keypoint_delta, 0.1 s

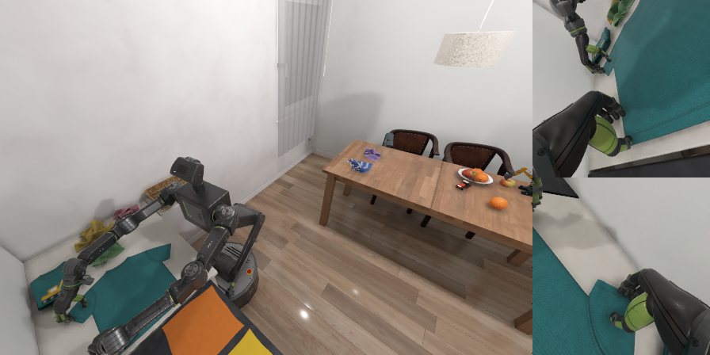R -895 998 388, 0 100 0, -35 0 -94, 38, tips 15 21 124, 21 74 125, 4 75 125, -12 73 122, -28 74 109. L -653 997 249, -19 95 -24, 87 5 -50, 39, tips 14 -20 124, 21 -73 125, 4 -75 125, -12 -73 122, -28 -74 109. Base. Camera 1774, -2 58 81, 100 4 0

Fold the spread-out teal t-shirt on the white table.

R500502502486500464514500536t505542483i500477494m500488497r500496500l500497500 L498503502464497520532501481t505458483i499523493m500513496r500504500l500504500 B500500500
